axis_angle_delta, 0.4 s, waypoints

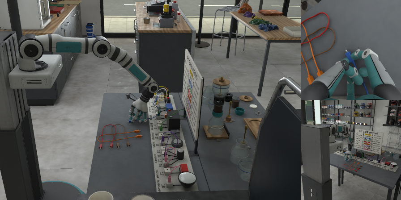R 572 146 13, -49 -13 -86, 84 21 -50, 38, tips 0 28 100, 12 -2 142, 16 21 108, -16 21 108, -12 -2 142. Base. Camera 561 -1636 1022, 6 90 -44, 100 -6 2

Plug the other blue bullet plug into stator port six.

position: 0.1 0.0 3.4; rotation: 0.56 -0.75 -0.36 3.9; thumb: 0.0 0.0 0.0; index: -1.1 0.0 -0.6; middle: 0.0 0.0 0.0; ring: 0.0 0.1 0.1; little: 1.1 0.1 -0.7
base: 0.0 0.0 0.0
